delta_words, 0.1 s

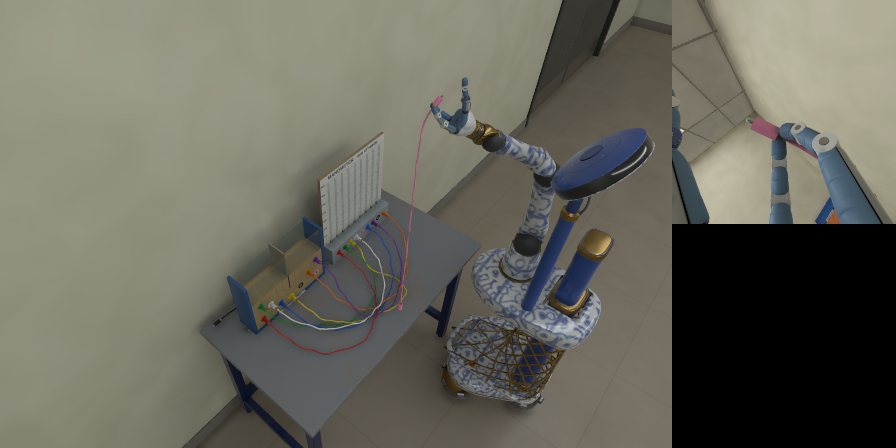R 276 815 1247, -83 -56 -8, -56 83 -6, 72, tips 0 -113 126, 8 -1 147, -11 -1 147. Base. Camera 1768, -2 72 69, 100 3 0

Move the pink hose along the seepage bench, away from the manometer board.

R right 0 close 15i488496494m511500496 B503544500
